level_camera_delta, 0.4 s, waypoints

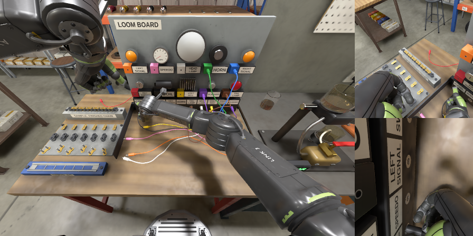R -205 488 526, -71 26 65, 34 94 1, 9, tips 17 30 107, 18 64 108, 7 43 71, -10 41 64, -22 40 56. L -185 221 337, 27 91 31, 93 -16 -33, 11, tips 18 -28 106, 17 -65 108, 7 -44 74, -10 -40 66, -22 -39 59. Base. Head 0 47. Camera 539, 0 73 68, 100 0 0

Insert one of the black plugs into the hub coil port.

R499500499500500500502t500499500i500501500m499501504r500500502l501500502 L499500499500500500501t500500500i500500500m500500500r500500500l500500500 B500500500 E501500
